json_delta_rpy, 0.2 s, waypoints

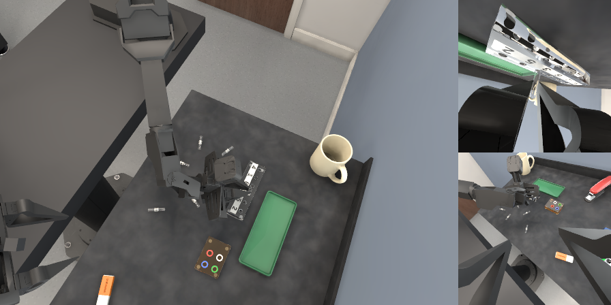R 314 -156 1039, 44 54 -71, 76 -65 -2, 66. L 533 114 849, 73 43 -52, -50 87 2, 7. Camera 547 -148 1544, -12 43 -89, 90 42 8

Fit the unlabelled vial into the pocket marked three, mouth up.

{"right": {"rotation": {"roll": 0.0, "pitch": 0.1, "yaw": 0.0}}, "left": {"position": {"x": -0.1, "y": 0.0, "z": -1.3}, "rotation": {"roll": -0.1, "pitch": 0.0, "yaw": 0.0}, "grip": 0.03}}
